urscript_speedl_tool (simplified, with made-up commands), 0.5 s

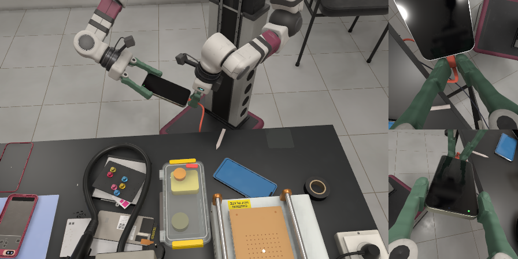R -125 662 681, 83 51 -22, -26 1 -97, 71. L 1 695 645, -27 96 10, 27 -2 96, 9. Camera 755, 0 79 61, 100 0 0

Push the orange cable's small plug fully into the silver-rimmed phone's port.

right: speedl(in_tool([0.000, 0.000, 0.000, 0.00, 0.00, 0.00]), a=5)
right: rq_move(98)
left: speedl(in_tool([0.000, 0.000, 0.000, 0.00, 0.00, 0.00]), a=5)
left: rq_move(190)
